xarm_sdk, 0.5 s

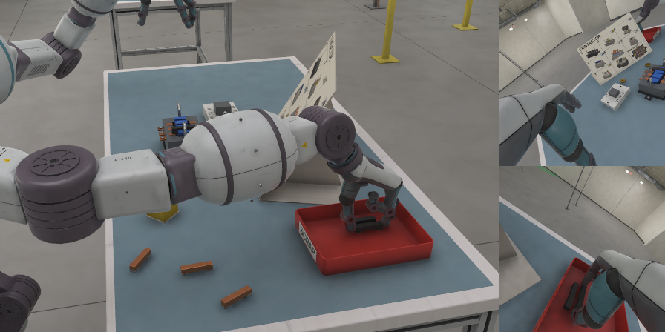R 1047 -9 26, 0 0 -100, 93 36 0, 33, tips 21 21 153, 22 94 155, 9 56 78. L 465 627 240, 0 0 -100, -100 0 0, 119, tips 21 14 152, 30 -130 154, 6 -130 154. Base. Camera 949 -972 676, -13 86 -49, 99 15 0
right.set_servo_cartesian([1047.0, -8.6, 26.4, 179.9, -0.2, 111.3])
right.set_gripper_position(237)
right.move_thumb(21.3, 21.0, 153.4)
right.move_index(21.6, 93.8, 155.0)
right.move_middle(8.8, 55.5, 78.5)
left.set_servo_cartesian([465.3, 627.1, 240.0, 180.0, 0.0, -90.0])
left.set_gripper_position(850)
left.move_thumb(21.4, 13.5, 151.9)
left.move_index(29.9, -129.6, 153.6)
left.move_middle(5.8, -130.1, 154.5)
base.move(0.0, 0.0, 0.0)

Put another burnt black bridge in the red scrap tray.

right.set_servo_cartesian([1047.1, -8.9, 25.8, 179.8, -0.2, 111.3])
right.set_gripper_position(131)
right.move_thumb(21.3, 25.0, 153.4)
right.move_index(21.6, 89.8, 155.0)
right.move_middle(8.8, 55.5, 78.4)
left.set_servo_cartesian([464.9, 627.1, 240.3, 180.0, 0.0, -90.0])
base.move(0.0, -0.1, 0.0)
